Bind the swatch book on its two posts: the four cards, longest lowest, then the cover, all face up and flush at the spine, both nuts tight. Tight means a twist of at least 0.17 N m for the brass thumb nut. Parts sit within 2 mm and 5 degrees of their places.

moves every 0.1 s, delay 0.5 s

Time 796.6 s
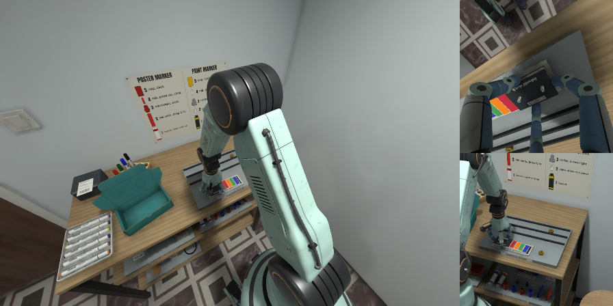C545 R484671355500600500414500551060t500462647i532518646m467519646e510535315

Rt500493500i507504500m494503500
hold
Rt500497500
Rm499500500
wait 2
R500494500
R500489500
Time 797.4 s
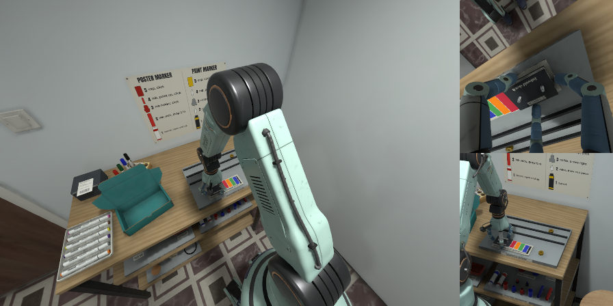C545 R484671355500600500414500551073t500455647i537522646m461522647e510534315

R500486500
R500488500
R500492500
hold
hold
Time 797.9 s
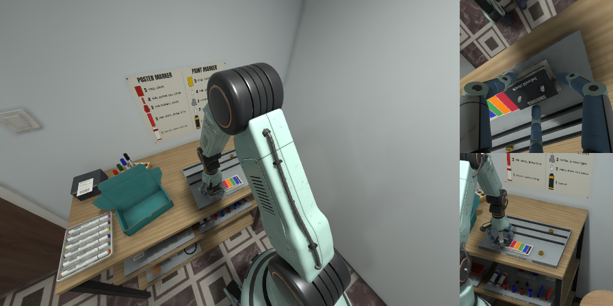C545 R484670355500600500414500551075t500455647i539523646m460522647e510534314

hold
R500499500t500512500i490494500m510494500
R500498501m511494500
R501496504500497500500t500513500i490494500m511494500
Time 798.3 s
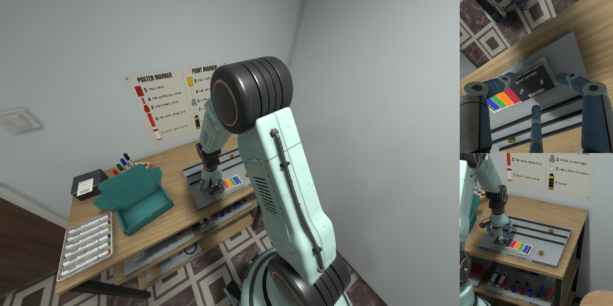C545 R484665355500600500414500551075t500455647i539523646m460522647e512531312

R503494508500494500500t500506500i490494500m510495500
R507493516500488500500t500506500i496498500m505498500
R511494525500481500500t500505500i496498500m505497500
R514496534500474500500t500506498i495497498m505497498
R517499542500469499500t500513495i484491494m516490493
